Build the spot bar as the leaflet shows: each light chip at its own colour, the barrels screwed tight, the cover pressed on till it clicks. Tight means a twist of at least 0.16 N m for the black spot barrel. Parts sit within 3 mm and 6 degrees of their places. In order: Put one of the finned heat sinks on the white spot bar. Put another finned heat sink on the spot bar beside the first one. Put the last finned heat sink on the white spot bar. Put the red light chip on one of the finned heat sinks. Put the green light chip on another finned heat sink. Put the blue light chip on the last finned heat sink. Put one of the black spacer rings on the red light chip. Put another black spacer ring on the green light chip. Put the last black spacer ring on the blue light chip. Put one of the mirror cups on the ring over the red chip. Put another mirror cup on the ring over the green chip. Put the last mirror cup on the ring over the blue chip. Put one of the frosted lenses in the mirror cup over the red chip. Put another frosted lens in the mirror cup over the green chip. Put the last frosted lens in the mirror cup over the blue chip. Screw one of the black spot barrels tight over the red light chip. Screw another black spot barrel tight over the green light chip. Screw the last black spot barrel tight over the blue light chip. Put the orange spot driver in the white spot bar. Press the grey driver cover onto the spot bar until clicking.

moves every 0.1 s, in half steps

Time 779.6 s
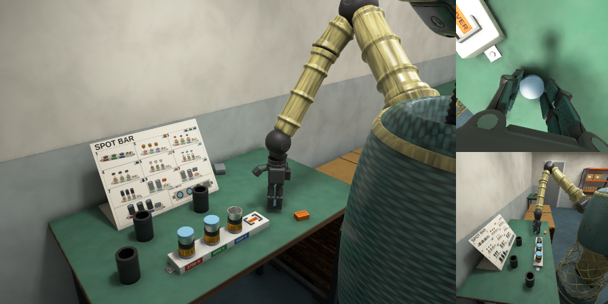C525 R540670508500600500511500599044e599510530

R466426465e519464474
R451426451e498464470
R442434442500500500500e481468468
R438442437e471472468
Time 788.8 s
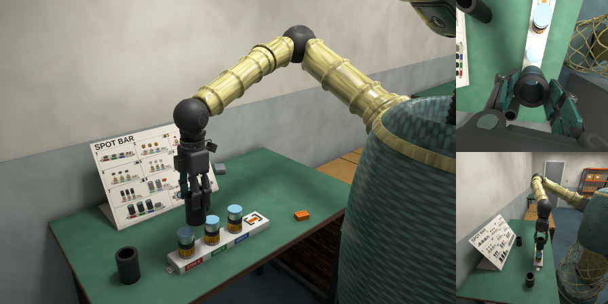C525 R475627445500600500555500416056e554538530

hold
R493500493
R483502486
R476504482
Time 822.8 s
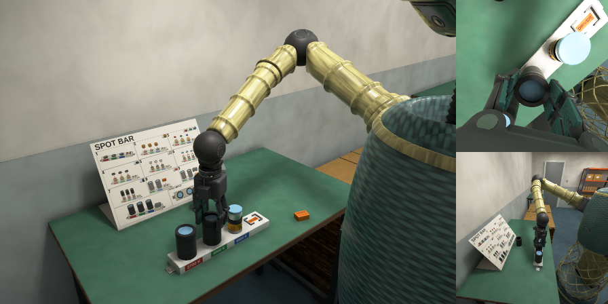C525 R486651454500600501591501458055e557541533

hold
R501500496500500500511
hold
hold
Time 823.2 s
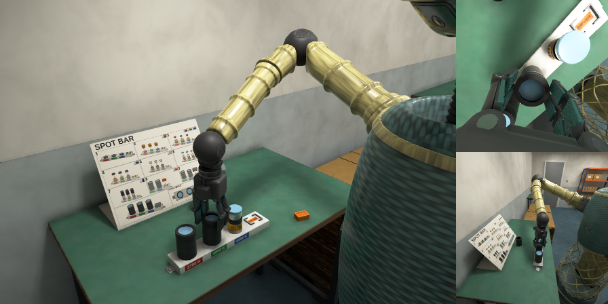C525 R486651454500600502591500458067e557540533

R501500498
R502500501499490502500
R500500500500464500500e506510509
R500500500500438500500
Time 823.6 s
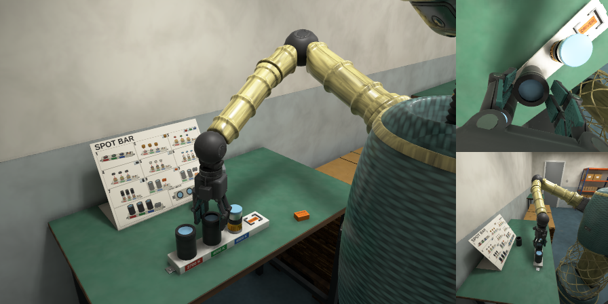C525 R486651454500600501595501470067e558542534

R500500500500418500500e504514508
R500500500500404500500e507520512
R500500500500400500500
R500500500500400500500e504516508
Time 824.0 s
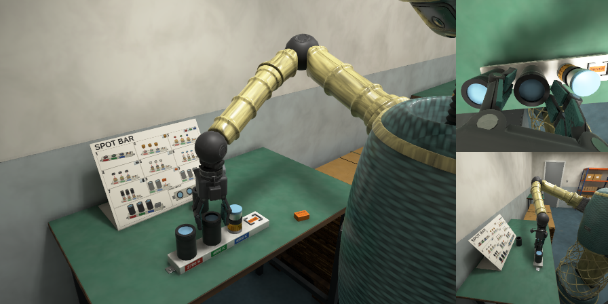C525 R486651454499600500593501537067e559545536

R500500500500398500500e505520511
R500500500500398500500e505522511
R500500500502400501500
R501500498503402499500e503514507
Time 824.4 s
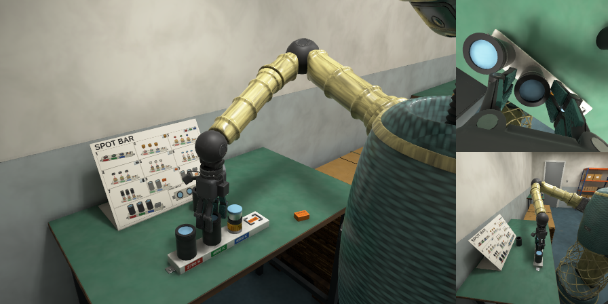C525 R486652454498600499540501592067e560548538

R501498498501400498500
R500500500500398500500e504516508
R499500502500400500500e503518509
R500500500501400498500
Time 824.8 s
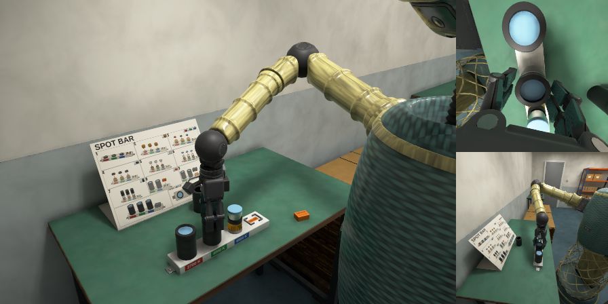C525 R486651454499600499465501594067e561552539

R500500500500400500500e501512503
R498500499500400500500e503518507
R500500500500400500500e499516504
R500500500500400500500e497512501
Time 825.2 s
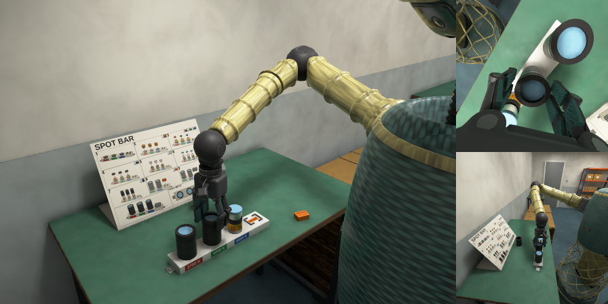C525 R486651454500600498414501551067e561555540

R501500498500400500500e499510502
R499500497500400500500e499514504
R498498499500400500500
R499500502501400498500e498510503
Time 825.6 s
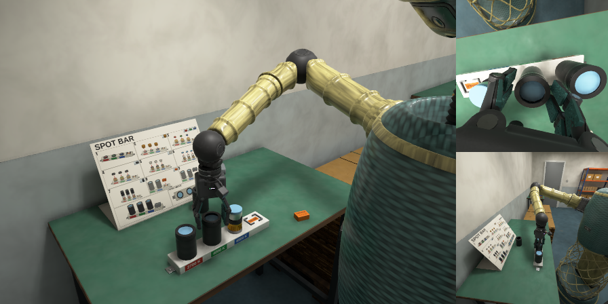C525 R486651454501600499405501468067e560557541

R500500500500398500500
R499502497500398500500e499512504
R498500499500400500500
R500500500500400500500e501512503
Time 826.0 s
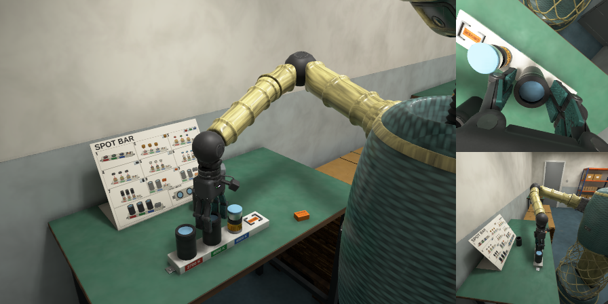C525 R486652454502600500446501416067e560559541

R500498500502400501500
R501500498500412500500e501508503
R499500497500428500487
R498500499500458500500
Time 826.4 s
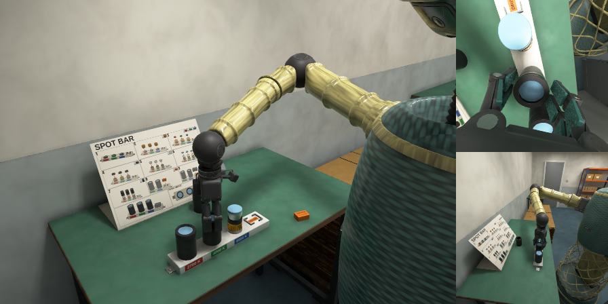C525 R486651454501600501519501402065e560561541

R500498500500484500500
hold
R501498498500504500500
R501498498500528500500e500504500
